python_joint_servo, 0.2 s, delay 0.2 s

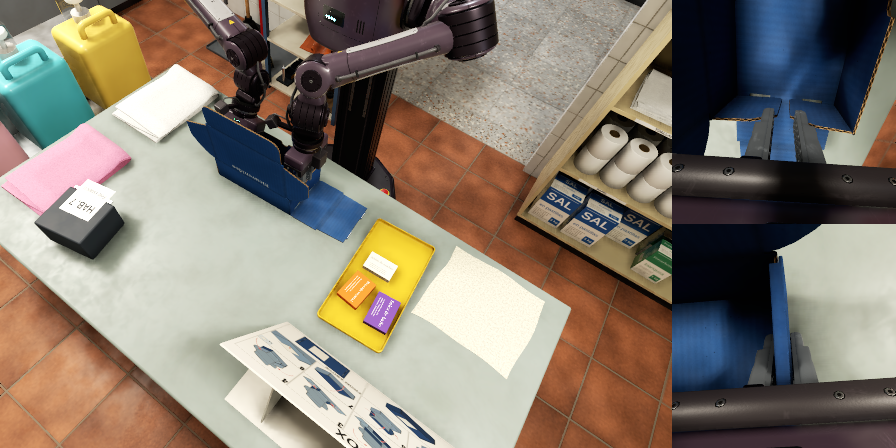R joints 98 33 -110 114 -67 -29 169, 505 -103 880, 49 0 -87, -2 -100 -1, 13. L joints 121 23 -126 99 -61 23 -108, 502 111 935, 4 -1 -100, -100 2 -4, 19. Torso joints 688. Base. Camera 1046 426 1749, -49 -19 -85, -49 86 9
right.servo_j([1.715, 0.577, -1.918, 1.982, -1.175, -0.498, 2.951])
right.gripper.move(0.013)
left.servo_j([2.107, 0.397, -2.207, 1.721, -1.073, 0.394, -1.884])
left.gripper.move(0.019)
torso.move(0.688)
base.move(0.000, 0.000, 0.000)

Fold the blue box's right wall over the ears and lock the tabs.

right.servo_j([1.703, 0.576, -1.937, 1.984, -1.154, -0.546, 2.946])
left.servo_j([2.209, 0.577, -2.239, 1.833, -1.148, 0.408, -1.891])
